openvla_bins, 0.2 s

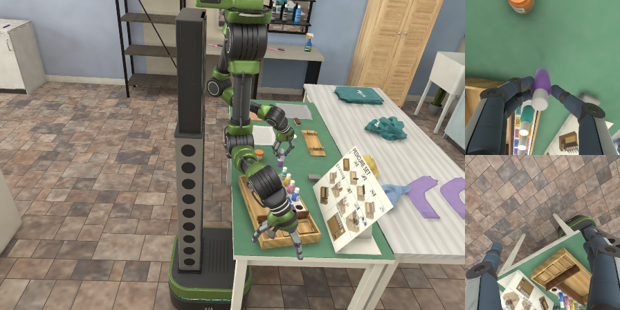R 139 282 1018, -7 83 56, -89 -30 35, 126, tips 0 -75 146, 12 74 147, -12 74 147. L 256 -5 1697, -6 82 56, 96 -11 27, 24, tips 0 20 145, 12 -21 146, -12 -20 147. Base. Camera 1866, 7 -83 -56

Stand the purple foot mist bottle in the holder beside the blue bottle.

128 128 128 128 128 128 255 128 128 128 128 128 128 128 128 128 149 126 106 129 128 126 18 128 127 127 128 129 127 128 129 128 128 128 128
